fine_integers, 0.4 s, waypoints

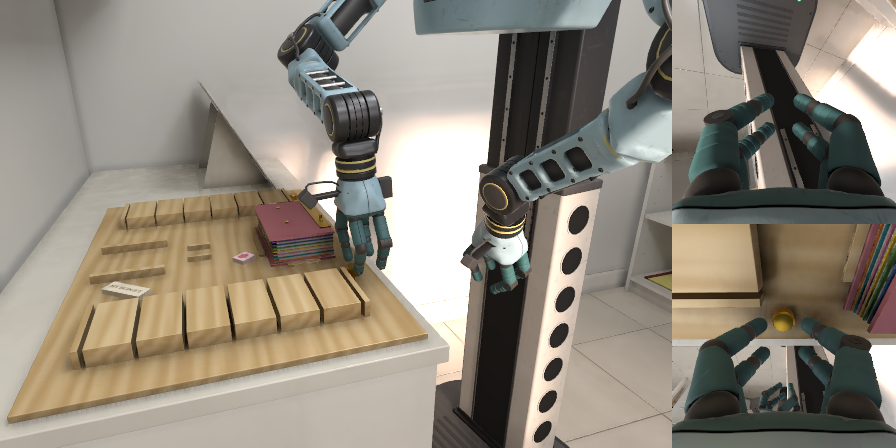R 319 47 835, -9 2 -100, -17 -98 0, 34, tips 19 -25 131, 19 25 131, -19 25 131, -19 -25 131. L 74 87 760, -31 -35 -88, 22 -93 29, 19, tips 19 18 131, 19 -18 131, -19 -18 131, -19 18 131. Base. Camera 666 633 1140, -43 -84 -34, -89 46 -2
31942,4725,83501,-31180,2744,1371,3370,1864,-2478,13098,1857,2512,13132,-1857,2515,13125,-1857,-2469,13085,7377,8676,75990,27519,2407,-4981,1948,1857,1762,13074,1857,-1806,13085,-1857,-1806,13085,-1857,1808,13112,0,0,0

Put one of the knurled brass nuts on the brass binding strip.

31929,4744,82400,-31129,2737,1313,3366,1864,-2492,13099,1857,2517,13138,-1857,2496,13160,-1857,-2516,13163,7383,8688,75988,27530,2411,-4980,1989,1857,1782,13053,1857,-1836,13040,-1857,-1836,13041,-1857,1813,13039,-3,0,-3
